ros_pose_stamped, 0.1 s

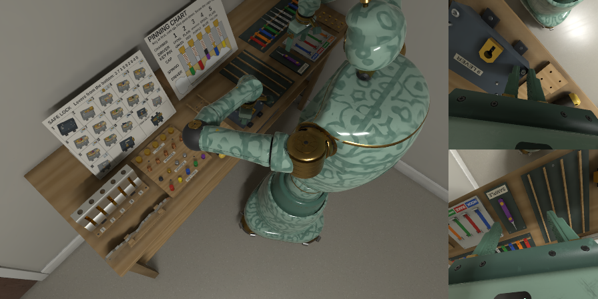R 370 -306 1048, 0 0 -100, 17 99 0, 83. L 345 66 918, 0 0 -100, -51 86 0, 15. Base. Camera 28 653 1950, 25 -37 -89, -78 -63 4
right_pose: {position: {x: 0.3700, y: -0.3055, z: 1.0477}, orientation: {x: -0.086, y: -0.996, z: 0.002, w: 0.001}}
right_gripper: {position: 0.0829}
left_pose: {position: {x: 0.3454, y: 0.0656, z: 0.9179}, orientation: {x: 0.262, y: -0.965, z: 0.001, w: 0.002}}
left_gripper: {position: 0.0147}
base: {forward: 0.0000, left: 0.0000, turn_left: 0.000}

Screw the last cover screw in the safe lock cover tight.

left_pose: {position: {x: 0.3448, y: 0.0657, z: 0.9176}, orientation: {x: 0.258, y: -0.966, z: 0.001, w: 0.002}}
left_gripper: {position: 0.0000}
